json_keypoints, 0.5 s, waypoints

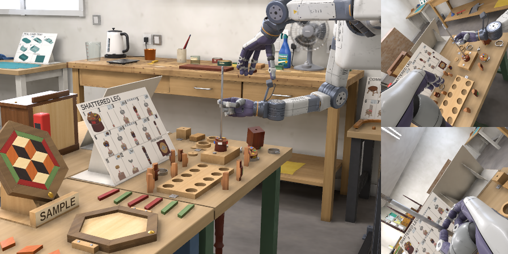R 555 -26 204, 77 63 8, 64 -77 -4, 0, tips 18 36 106, 19 53 108, 7 45 63, -10 43 56, -22 42 51. L 400 330 369, 0 0 -100, -62 78 0, 96, tips 15 12 123, 21 -106 124, 4 -106 125, -13 -107 122, -28 -104 102. Base. Camera 386 1975 587, 14 -96 -23, -99 -14 0
{"right": {"points": [463.0, -102.5, 194.2, 548.9, -18.7, 204.5, 561.7, -34.1, 203.8], "thumb": [17.7, 36.3, 106.0], "index": [19.0, 52.7, 107.8], "middle": [6.6, 45.4, 62.8], "ring": [-10.1, 42.8, 55.9], "little": [-22.0, 42.1, 50.7]}, "left": {"points": [399.5, 329.4, 489.0, 363.5, 375.0, 369.0, 435.8, 284.2, 369.0], "thumb": [15.1, 12.0, 123.1], "index": [21.1, -105.7, 124.2], "middle": [4.0, -106.2, 125.3], "ring": [-12.5, -106.9, 121.5], "little": [-28.1, -104.4, 102.2]}, "base": [0.0, 0.0, 0.000]}

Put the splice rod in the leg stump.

{"right": {"points": [463.3, -102.6, 175.7, 549.0, -18.7, 186.0, 561.9, -34.2, 185.2], "thumb": [18.7, 41.1, 103.0], "index": [19.9, 47.8, 104.6], "middle": [6.6, 45.5, 62.9], "ring": [-10.4, 42.2, 56.2], "little": [-21.5, 41.7, 50.9]}, "left": {"points": [399.4, 329.4, 489.0, 363.5, 375.0, 369.0, 435.8, 284.2, 369.0]}}
